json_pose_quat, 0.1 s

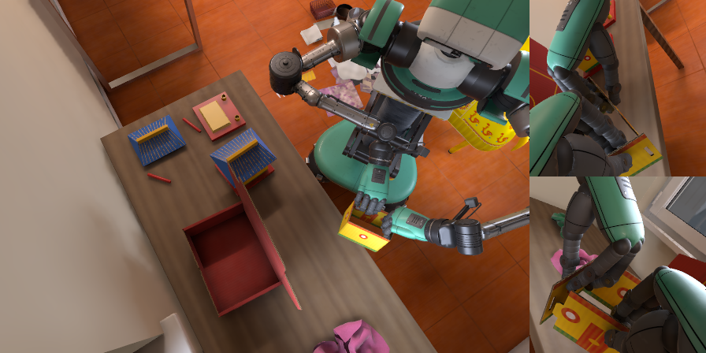R 538 12 193, 36 17 -92, 90 19 39, 0, tips 14 40 124, 20 53 125, 4 51 125, -12 49 122, -27 50 110. L 559 85 198, 9 -1 -100, 18 98 0, 0, tips 15 -39 124, 20 -51 126, 4 -51 125, -13 -50 122, -28 -49 109. Base. Camera 901 -145 1135, -30 -16 -94, -47 88 0
{"right": {"position": [0.538, 0.012, 0.193], "rotation": [0.090, 0.609, 0.767, 0.183], "gripper": 0.000, "thumb": [0.014, 0.040, 0.124], "index": [0.020, 0.053, 0.125], "middle": [0.004, 0.051, 0.125], "ring": [-0.012, 0.049, 0.122], "little": [-0.027, 0.050, 0.110]}, "left": {"position": [0.559, 0.085, 0.198], "rotation": [0.048, 0.090, 0.995, -0.002], "gripper": 0.000, "thumb": [0.015, -0.039, 0.124], "index": [0.020, -0.051, 0.126], "middle": [0.004, -0.051, 0.125], "ring": [-0.013, -0.050, 0.122], "little": [-0.028, -0.049, 0.109]}, "base": [0.000, 0.000, 0.000]}

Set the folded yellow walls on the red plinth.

{"right": {"position": [0.538, 0.011, 0.193], "rotation": [0.089, 0.610, 0.766, 0.184], "thumb": [0.015, 0.059, 0.117], "index": [0.020, 0.040, 0.119], "middle": [0.004, 0.047, 0.123], "ring": [-0.011, 0.045, 0.120], "little": [-0.033, 0.050, 0.110]}, "left": {"position": [0.558, 0.085, 0.197], "rotation": [0.047, 0.086, 0.995, -0.004], "thumb": [0.016, -0.059, 0.117], "index": [0.020, -0.040, 0.121], "middle": [0.005, -0.045, 0.122], "ring": [-0.012, -0.049, 0.121]}}
